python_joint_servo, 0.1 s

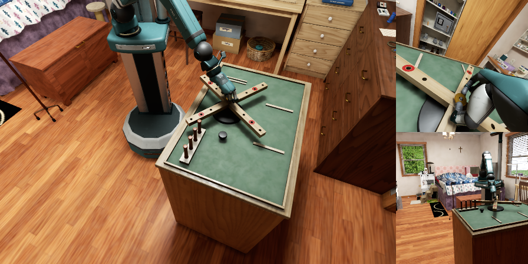R joints -49 44 92 2 19, 486 526 95, -7 22 -97, 83 55 7, 13, tips 18 27 107, 18 65 108, 7 45 63. Torso joints 650. Base. Camera 1185 405 767, -61 -2 -79, -2 100 -1
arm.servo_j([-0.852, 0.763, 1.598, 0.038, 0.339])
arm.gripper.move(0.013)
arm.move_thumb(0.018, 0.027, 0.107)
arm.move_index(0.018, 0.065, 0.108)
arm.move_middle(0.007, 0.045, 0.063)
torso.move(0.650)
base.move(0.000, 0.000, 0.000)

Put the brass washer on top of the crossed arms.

arm.servo_j([-0.853, 0.775, 1.599, 0.021, 0.340])
arm.gripper.move(0.000)
arm.move_thumb(0.017, 0.030, 0.105)
arm.move_index(0.019, 0.059, 0.106)
